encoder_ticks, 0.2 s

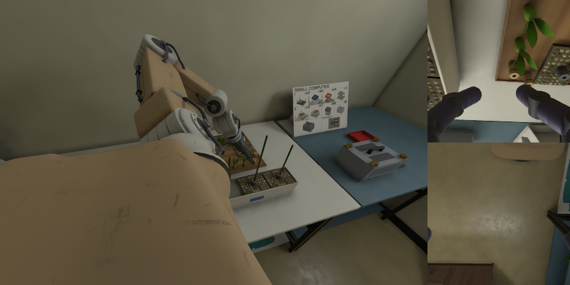R joints 126 22 -103 104 -83 32 80, 366 -182 307, 0 0 -100, 0 100 0, 126, tips 0 -74 146, 0 74 147. L joints 38 110 -71 131 -28 -23 27, 285 520 131, 49 10 -87, -21 98 0, 33, tips 0 25 146, 0 -25 147. Torso joints 517. Base. Head 77 40. Camera 38 85 616, 17 74 -65, 97 -23 0
3484,2299,879,3226,1098,2409,2954,126,0,-74,146,0,74,147,2475,3299,1243,3540,1726,1787,2351,33,0,25,146,0,-25,147,517,0,0,2048,2923,2508

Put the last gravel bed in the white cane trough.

3484,2298,879,3226,1098,2410,2954,126,0,-74,146,0,74,147,2467,3222,1338,3509,1559,1702,2579,33,0,25,146,0,-24,147,517,0,0,2048,2922,2508
